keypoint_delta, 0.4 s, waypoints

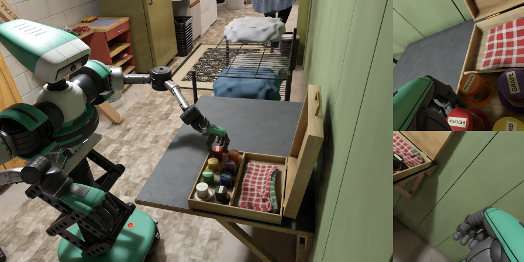R -307 636 562, 14 99 -2, 97 -14 -19, 35, tips 15 22 124, 21 71 125, 4 72 125, -13 72 122, -27 73 109. L 32 766 1013, -1 100 0, -93 -1 -37, 37, tips 15 -17 124, 21 -68 126, 4 -69 125, -13 -62 122, -28 -64 109. Base. Camera 837, -4 55 84, 100 8 0

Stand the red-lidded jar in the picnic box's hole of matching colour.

R500500500t500500500i500500500r500499500l500500500 L500506500514500505486499494t500485497i499509498m500506498r500500500l500500500 B500500500
